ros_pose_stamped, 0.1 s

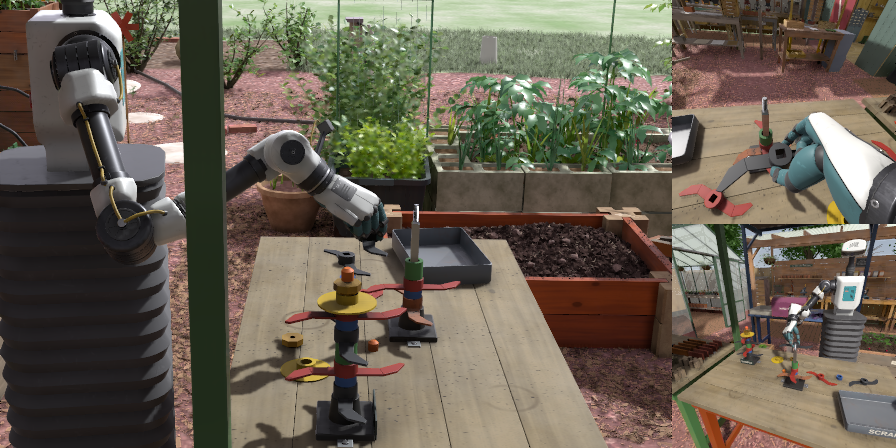R 519 -368 204, 31 39 -87, 79 -61 0, 19, tips 15 23 124, 14 69 125, 7 45 63, -10 42 56, -22 42 51. Base. Camera 190 -2082 788, 15 94 -31, 99 -15 1
pose: {position: {x: 0.5189, y: -0.3679, z: 0.2045}, orientation: {x: -0.867, y: -0.426, z: -0.233, w: 0.112}}
gripper: {position: 0.0187}
thumb: {thumb_x: 0.0148, thumb_y: 0.0232, thumb_z: 0.1240}
index: {index_x: 0.0144, index_y: 0.0689, index_z: 0.1253}
middle: {middle_x: 0.0068, middle_y: 0.0449, middle_z: 0.0626}
ring: {ring_x: -0.0099, ring_y: 0.0421, ring_z: 0.0561}
little: {little_x: -0.0222, little_y: 0.0423, little_z: 0.0511}
base: {forward: 0.0000, left: 0.0000, turn_left: 0.000}

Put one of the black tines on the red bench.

pose: {position: {x: 0.4931, y: -0.3690, z: 0.1490}, orientation: {x: -0.867, y: -0.427, z: -0.232, w: 0.112}}
gripper: {position: 0.0036}
thumb: {thumb_x: 0.0165, thumb_y: 0.0437, thumb_z: 0.1183}
index: {index_x: 0.0177, index_y: 0.0476, index_z: 0.1185}
ring: {ring_x: -0.0099, ring_y: 0.0422, ring_z: 0.0560}
little: {little_x: -0.0219, little_y: 0.0423, little_z: 0.0509}
base: {forward: 0.0000, left: -0.0001, turn_left: 0.000}
